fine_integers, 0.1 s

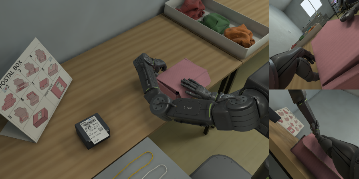R 400 33 42, 70 26 -66, 62 23 75, 25, tips 46 87 62, 23 121 81, 3 128 85, -15 121 83, -34 103 72. L 591 42 67, 1 -21 -98, -6 98 -21, 36, tips 13 -15 104, 18 -63 106, 4 -63 105, -11 -64 102, -23 -65 92. Base. Camera -99 827 1076, 51 -44 -74, -65 -76 1
39959,3258,4247,14298,20531,9251,2489,4625,8705,6211,2269,12062,8117,328,12847,8536,-1534,12072,8338,-3393,10257,7179,59095,4245,6740,-932,31177,-3284,3551,1252,-1499,10420,1806,-6322,10594,362,-6298,10531,-1067,-6356,10196,-2307,-6531,9185,0,0,0

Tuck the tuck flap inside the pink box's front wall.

40908,3262,7547,14353,20596,9236,2499,4627,8699,6216,2294,12051,8081,328,12861,8615,-1592,12180,7981,-3366,10176,7360,59095,4253,6703,-922,31173,-3263,3544,1309,-1532,10400,1767,-6323,10557,359,-6295,10535,-1057,-6432,10249,-2302,-6523,9186,-5,-1,0
